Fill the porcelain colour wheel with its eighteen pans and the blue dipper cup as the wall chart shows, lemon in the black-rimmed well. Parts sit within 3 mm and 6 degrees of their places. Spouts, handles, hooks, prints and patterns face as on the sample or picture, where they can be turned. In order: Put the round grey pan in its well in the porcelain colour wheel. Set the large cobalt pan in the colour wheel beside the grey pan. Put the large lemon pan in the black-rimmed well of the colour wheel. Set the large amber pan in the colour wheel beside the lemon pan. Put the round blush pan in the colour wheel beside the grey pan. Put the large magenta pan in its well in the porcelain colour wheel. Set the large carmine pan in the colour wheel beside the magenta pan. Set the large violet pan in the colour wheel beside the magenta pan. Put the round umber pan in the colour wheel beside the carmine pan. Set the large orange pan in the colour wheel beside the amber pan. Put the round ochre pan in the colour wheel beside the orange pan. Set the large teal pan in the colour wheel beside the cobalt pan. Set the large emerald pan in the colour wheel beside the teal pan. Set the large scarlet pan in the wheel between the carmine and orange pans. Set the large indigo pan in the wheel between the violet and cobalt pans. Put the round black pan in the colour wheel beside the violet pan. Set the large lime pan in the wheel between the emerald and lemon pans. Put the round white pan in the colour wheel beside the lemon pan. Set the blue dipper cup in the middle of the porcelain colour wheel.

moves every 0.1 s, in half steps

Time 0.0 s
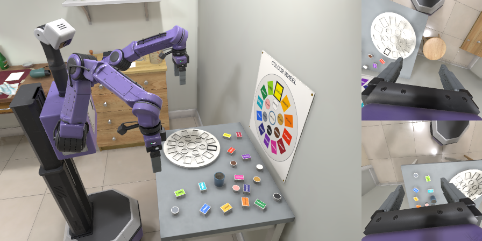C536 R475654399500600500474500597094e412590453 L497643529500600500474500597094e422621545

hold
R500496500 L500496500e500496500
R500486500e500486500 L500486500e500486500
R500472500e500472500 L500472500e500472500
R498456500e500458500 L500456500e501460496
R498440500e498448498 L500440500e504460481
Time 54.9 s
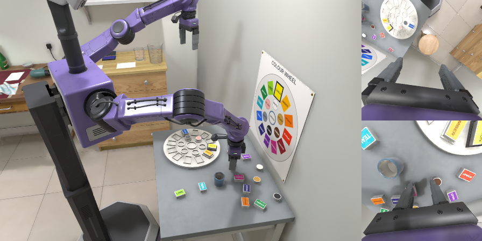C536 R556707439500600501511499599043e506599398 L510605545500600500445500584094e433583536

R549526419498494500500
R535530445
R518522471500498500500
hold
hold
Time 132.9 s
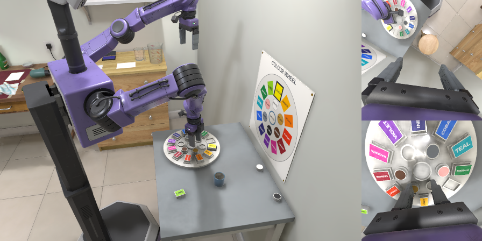C536 R517706477506600497557500582046e506591421 L509605545500600500445500584094e432583537

R606500398494486493500
R608500398494486493500
R609500400494486493500
R606500398494486493500
R607500400496486493500
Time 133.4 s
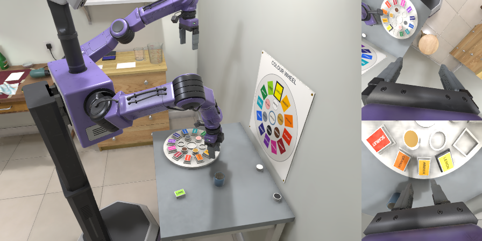C536 R539706457510599494549500587046e506593407 L510605545500600500445500584094e432583537

R607498400496486491500e496516454
R608500398496486491500e495516458
R608498398496486491500
R607500400496486493500
R607500400496486493500
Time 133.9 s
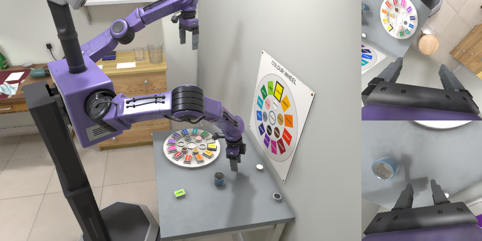C536 R561706436516598493540500592046e505597398 L510605545500600500445500584094e433583537

R607500400496486493500
R609498400496486491500
R609498400496486491500
R605502401496486491500
R602510405498486492500
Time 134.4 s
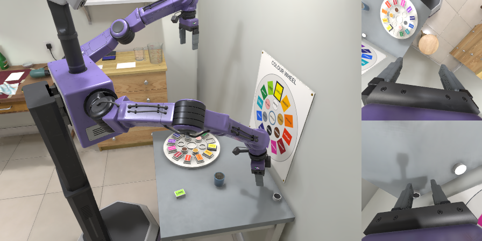C536 R583706416522597493531500595046e506606394 L510605545500600500445500584094e433583537

R586520419498488492500
R565528440499490494500
R541526464
hold
R507508496
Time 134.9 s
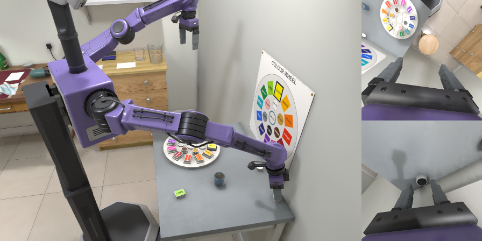C536 R595711404525597494525500597046e508618398 L510605545500600500445500584094e433583537

R500502502500500498500
hold
R500500500
R500502500
R500514500
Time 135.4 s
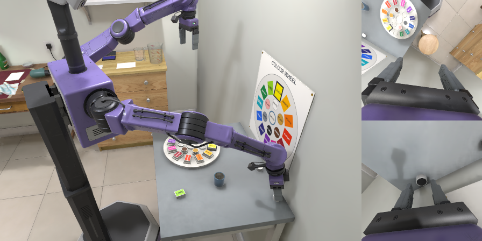C536 R596711404526596493525500597046e508618398 L510605545500600500445500584094e433583537

R498526502
R498532502
R498526502
R500516502
hold
